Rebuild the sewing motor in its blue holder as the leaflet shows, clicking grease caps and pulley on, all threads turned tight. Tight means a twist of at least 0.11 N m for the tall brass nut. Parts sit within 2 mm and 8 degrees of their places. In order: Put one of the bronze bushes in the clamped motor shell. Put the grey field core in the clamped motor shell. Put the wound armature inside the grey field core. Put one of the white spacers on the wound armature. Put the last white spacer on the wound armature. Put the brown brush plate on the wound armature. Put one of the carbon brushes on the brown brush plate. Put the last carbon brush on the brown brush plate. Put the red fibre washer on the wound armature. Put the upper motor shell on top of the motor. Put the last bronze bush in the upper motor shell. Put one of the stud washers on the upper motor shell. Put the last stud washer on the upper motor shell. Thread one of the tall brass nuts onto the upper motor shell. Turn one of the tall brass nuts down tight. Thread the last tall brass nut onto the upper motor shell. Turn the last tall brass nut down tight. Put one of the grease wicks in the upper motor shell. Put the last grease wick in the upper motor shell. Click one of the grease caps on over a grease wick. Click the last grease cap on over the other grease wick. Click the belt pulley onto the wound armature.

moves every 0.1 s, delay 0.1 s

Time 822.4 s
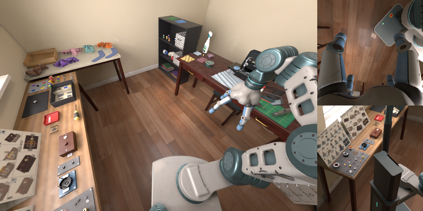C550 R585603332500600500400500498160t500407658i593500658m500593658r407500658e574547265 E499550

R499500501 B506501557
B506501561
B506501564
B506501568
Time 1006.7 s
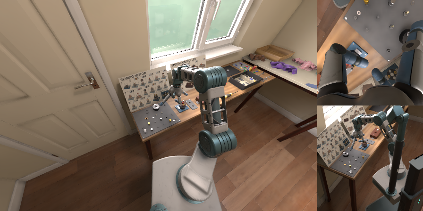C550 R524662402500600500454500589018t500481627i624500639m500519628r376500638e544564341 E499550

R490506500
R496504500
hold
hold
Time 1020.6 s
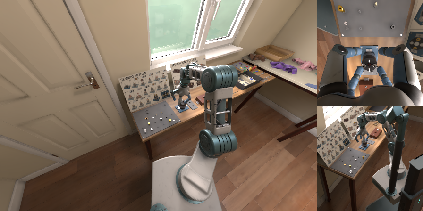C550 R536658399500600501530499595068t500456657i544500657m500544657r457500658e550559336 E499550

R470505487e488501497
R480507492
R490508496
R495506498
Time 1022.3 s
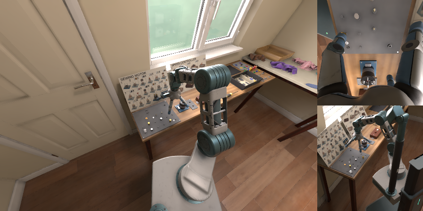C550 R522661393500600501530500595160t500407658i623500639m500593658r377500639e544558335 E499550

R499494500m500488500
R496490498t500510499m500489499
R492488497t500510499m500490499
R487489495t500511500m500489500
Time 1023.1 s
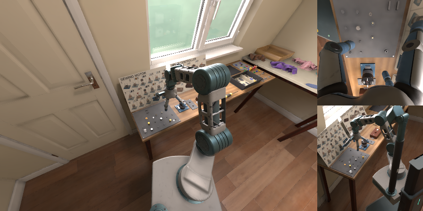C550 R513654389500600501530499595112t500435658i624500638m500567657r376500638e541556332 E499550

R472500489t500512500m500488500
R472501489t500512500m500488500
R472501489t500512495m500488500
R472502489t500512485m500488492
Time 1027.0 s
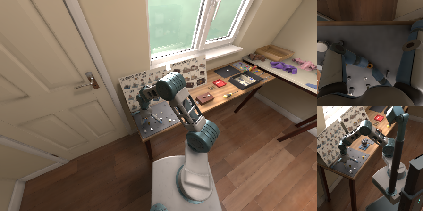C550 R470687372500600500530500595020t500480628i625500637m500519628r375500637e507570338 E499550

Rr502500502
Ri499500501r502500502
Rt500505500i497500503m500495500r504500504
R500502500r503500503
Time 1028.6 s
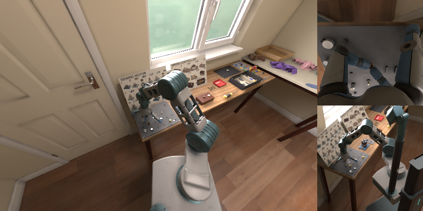C550 R470681372499600500530500595006t500487627i616500645m500513627r382500643e509567337 E499550

Ri493500505r507500505
Ri493500505r507500505
Ri493500505r507500505
Ri496500503r507500504
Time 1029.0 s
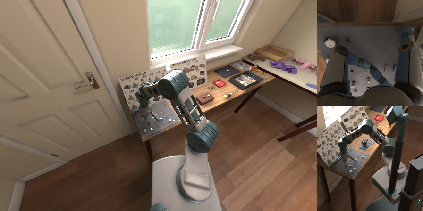C550 R470680372500600500530500595006t500487627i608500651m500513627r391500650e510566336 E499550

Ri500500499
Ri504500498
Rr504500502
R501498500r505500502
R503488501
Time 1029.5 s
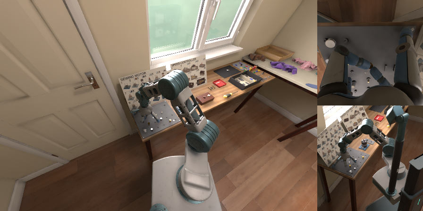C550 R470680372500600500530500595006t500487627i608500651m500513627r398500654e510566336 E499550

R508477503r504500502
R521467508500501500500
R534465514500503500500
R546469519500504500500
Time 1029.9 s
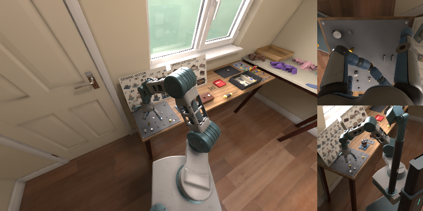C550 R476669374499600500531500595006t500487627i609500650m500513627r403500656e516562334 E499550

R552477521500504499500
R555484523500504499500
R557488524500504499500
R558491524500505500500
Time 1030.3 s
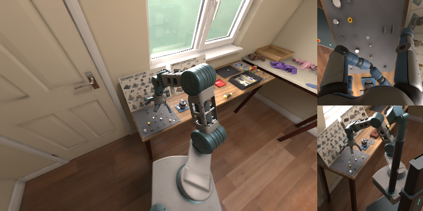C550 R498660384500600500537500593006t500487627i609500650m500513627r403500656e530557332 E499550

R558494524500505500500e531503504
R558496523500505499500
R557498523500504499500
R554499522500504500500
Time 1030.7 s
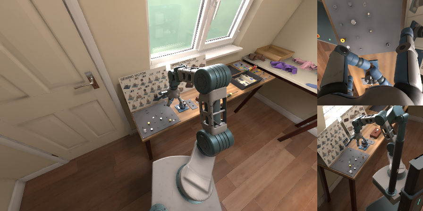C550 R523657394500600500543500590006t500487627i609500650m500513627r403500656e543557334 E499550

R550500520501504500500
R542502517501504499500
R533505514500503499500
R521508509
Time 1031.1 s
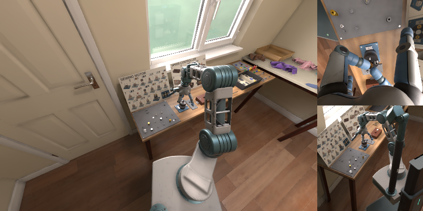C550 R542658402500600501548499588006t500487627i609500650m500513627r403500656e552560338 E499550

R512509505501501500500
R505506501
R501502500
hold
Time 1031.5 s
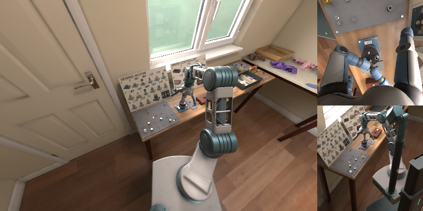C550 R547661404500600501549499587006t500487627i609500650m500513627r403500656e555562340 E499550

hold
hold
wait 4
R500501500
R500504500
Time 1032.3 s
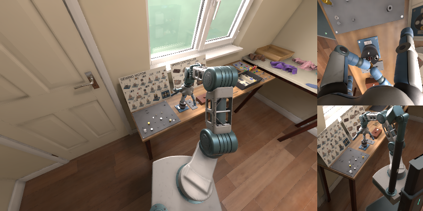C550 R547661404500600501549499587006t500487627i609500650m500513627r403500656e555562340 E499550

R499506500
R499506500
R499506500
R500506500
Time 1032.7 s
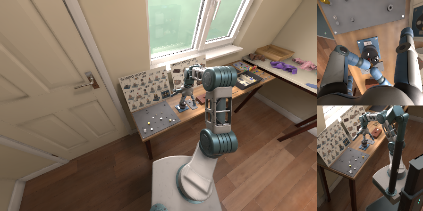C550 R547663404500600501549499587006t500487627i609500650m500513627r403500656e554562341 E499550

R501506500
R501505500
R500505499
R500506499
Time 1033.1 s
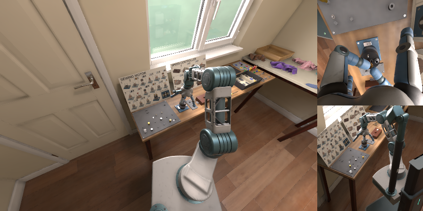C550 R547665404500600501549499587006t500487627i609500650m500513627r403500656e554563342 E499550

R500506500
R501506500
R500505500
R500504500
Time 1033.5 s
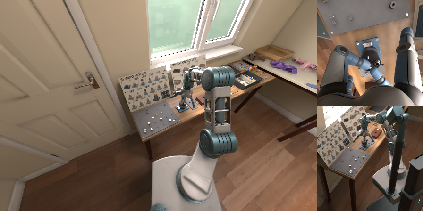C550 R547668404500600501549499587006t500487627i609500650m500513627r403500656e554564343 E499550

hold
R500501500
hold
hold
hold
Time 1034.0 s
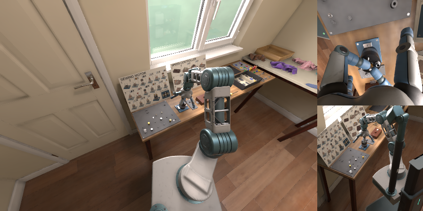C550 R547669404500600501549499587006t500487627i609500650m500513627r403500656e554564343 E499550

Rt500502499
Rt500501500m500498499
Rt500499500m500501500
Rt500497500m500503500
hold
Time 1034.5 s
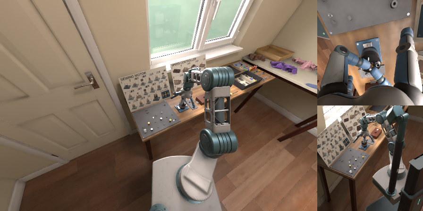C550 R547669404500600501549499587006t500487628i609500650m500513627r403500656e554564343 E499550

Ri507500495m500503500r488500493
Rt500499500r483500490
Rt500499500i506500495r479500487
Ri506500495r484500489
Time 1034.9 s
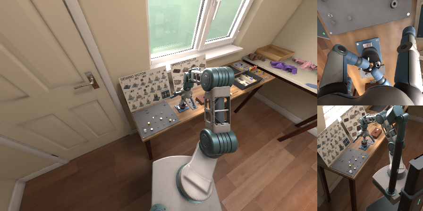C550 R547669404500600501549499587013t500484627i613500647m500516627r394500651e554564343 E499550

Ri506500495r490500492
Ri507500494r494500495
Rt500499500m500501500
R499492499500502500500i504500497
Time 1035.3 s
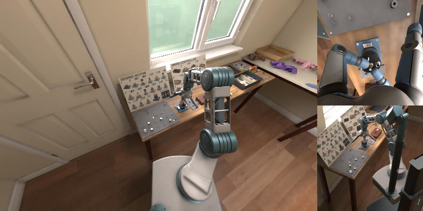C550 R547669404500600501549499587014t500483628i621500641m500516627r377500640e554564343 E499550

R498482496500505500500
R492481487500517500500
R486488477500531501500
R481495470501540502500e498485477
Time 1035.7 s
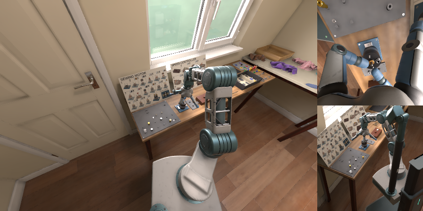C550 R546663401500600501559499581015t500483628i623500639m500517627r377500639e554561340 E499550

R481498467501543502500
R481500466501544501500
R479501466501544501500
R479503466502544500500
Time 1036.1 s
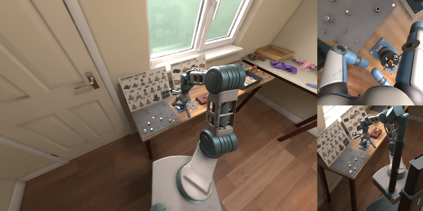C550 R538663388499600504595499532016t500483628i624500639m500517627r377500639e552555329 E499550

R481505467502544500500
R481509469502542500500
R482513471501538500500
R487520478501529500500
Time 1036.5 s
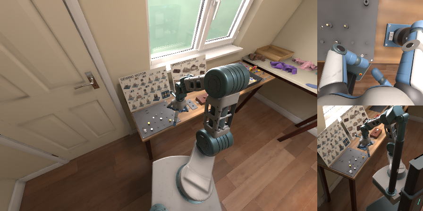C550 R529665374502600507595500469016t500483628i624500639m500517627r377500639e547550321 E499550

R493527488500517500500
R497526494500507500500
R499520498500502500500
R500511499
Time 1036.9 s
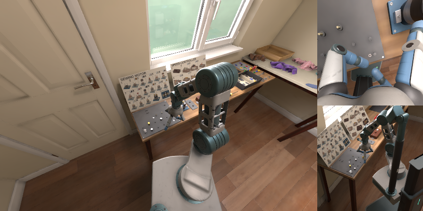C550 R526675368505600507582500442016t500483628i624500639m500517627r377500639e541551325 E499550

hold
hold
hold
hold
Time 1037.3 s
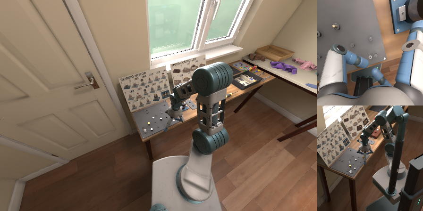C550 R526678368505600507582500442016t500483628i624500639m500517627r377500639e540553327 E499550

hold
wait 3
R500508502
R501517503
R501521502e495512516
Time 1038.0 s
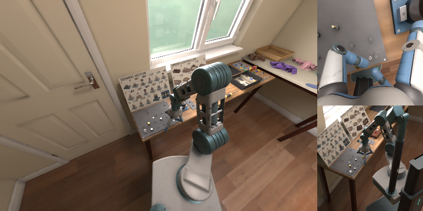C550 R526680368505600507582500442016t500483628i624500639m500517627r377500639e539553328 E499550

R501520501e496512514
R501516500
R500511500
R500505500
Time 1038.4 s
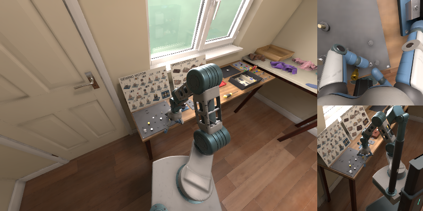C550 R526688368505600507582500442016t500483628i624500638m500517627r377500639e537558334 E499550

Ri501500499
Ri501500499
Ri501500499
Rt500505500i499500501m500495500
hold
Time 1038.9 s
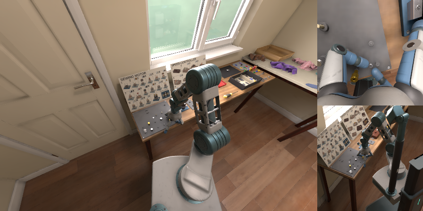C550 R526688369505600507582500442015t500483627i625500637m500517627r377500639e536558335 E499550

Rt500505500
Rt500505500m500495500
Rt500505500
Rt500505500m500495500
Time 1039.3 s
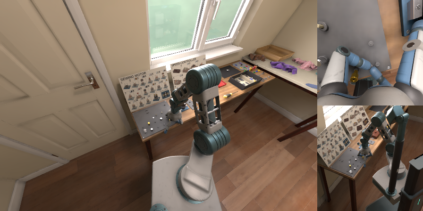C550 R526688369505600507582500442003t500490628i625500637m500512628r377500639e536558335 E499550

Rt500501499m500498498
Rt500501497i497500503m500496496r502500502
R500501499t500503496i493500506m500494494r506500506
R500493500m500495495r507500506
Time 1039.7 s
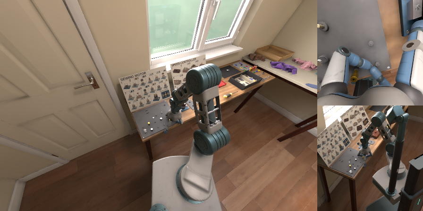C550 R526688369505600507582500442003t500490628i624500638m500511628r377500640e536558335 E499550

R500485500i493500506m500494495r508500506
R500484500i493500505r507500506
R500488500i493500505r507500505
R500493500i493500505r507500505
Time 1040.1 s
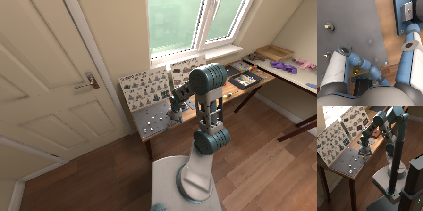C550 R526683368505600507582500442003t500490628i616500645m500511628r386500647e538556332 E499550

Ri493500505
Ri493500505r505500503
Ri493500504
Ri493500504
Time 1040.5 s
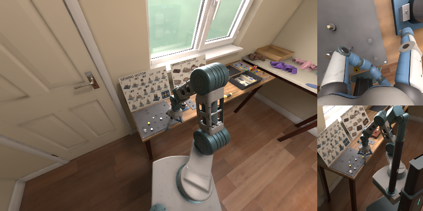C550 R526682368505600507582500442003t500490628i607500651m500511628r393500652e539555330 E499550

Rr503500502
Ri495500503r503500502
hold
R500498501r500500499
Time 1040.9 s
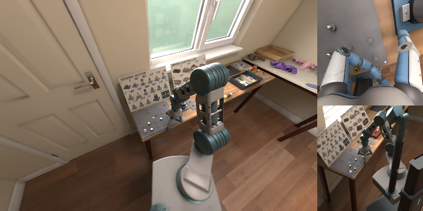C550 R526682368505600507582500442003t500490628i600500655m500511628r397500654e539555330 E499550

R501488502500497500500
R503477504500492500500i500500499r501500500
R507471509500480500500r505500502
R511471516500468500500i499500500r506500503
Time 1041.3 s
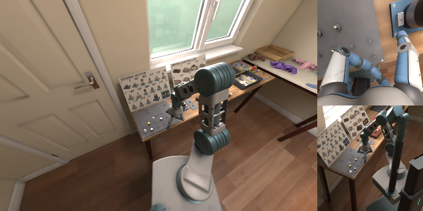C550 R527675370504600507587500450003t500490628i599500655m500511628r397500653e541553327 E499550

R515476520500459500500
R517482522500455500500
R516487523500453500500
R516490524500452500500
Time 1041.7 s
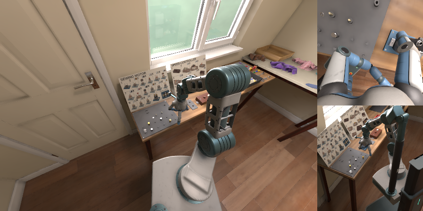C550 R533665378499600509600500509003t500490628i598500655m500511628r402500656e549551323 E499550

R517492524500452500500
R518494524500452500500
R517496524500453500500
R516497523500452500500
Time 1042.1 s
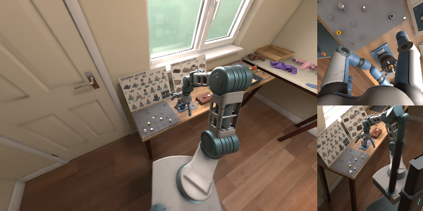C550 R540662389494600506570500572003t500490628i598500655m500511628r403500656e555554327 E499550

R517498524501452500500e513515518
R517499524501453500500
R516500522500455500500
R513501521500458500500
